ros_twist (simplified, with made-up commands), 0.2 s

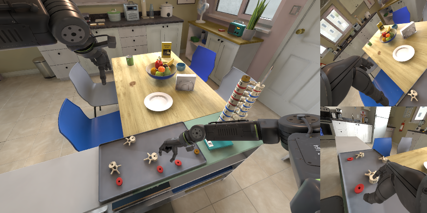R 394 -76 74, -42 33 -85, 63 77 -1, 29, tips 13 10 104, 13 68 105, 5 37 62, -8 34 56, -18 33 50. L 556 120 434, 0 0 -100, -100 0 0, 81, tips 13 10 103, 18 -89 104, 3 -90 105, -11 -90 102, -24 -88 86. Base. Head -8 44. Camera 136 -11 663, 71 -10 -70, -14 -99 0

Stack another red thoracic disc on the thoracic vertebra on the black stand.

right_twist: {linear: {x: -0.012, y: 0.021, z: -0.022}, angular: {x: 0.00, y: 0.00, z: 0.01}}
right_gripper: {position: 0.029}
right_thumb: {thumb_x: 0.000, thumb_y: 0.000, thumb_z: 0.000}
right_index: {index_x: 0.000, index_y: 0.000, index_z: 0.000}
right_middle: {middle_x: 0.000, middle_y: 0.000, middle_z: 0.000}
right_ring: {ring_x: 0.000, ring_y: 0.000, ring_z: 0.000}
right_little: {little_x: 0.000, little_y: 0.000, little_z: 0.000}
left_twist: {linear: {x: -0.001, y: 0.002, z: 0.000}, angular: {x: 0.00, y: 0.00, z: 0.00}}
left_gripper: {position: 0.081}
left_thumb: {thumb_x: 0.000, thumb_y: 0.000, thumb_z: 0.000}
left_index: {index_x: 0.000, index_y: 0.000, index_z: 0.000}
left_middle: {middle_x: 0.000, middle_y: 0.000, middle_z: 0.000}
left_ring: {ring_x: 0.000, ring_y: 0.000, ring_z: 0.000}
left_little: {little_x: 0.000, little_y: 0.000, little_z: 0.000}
cmd_vel: {linear: {x: 0.000, y: 0.000}, angular: {z: 0.00}}
head: {pan: 0.00, tilt: 0.00}
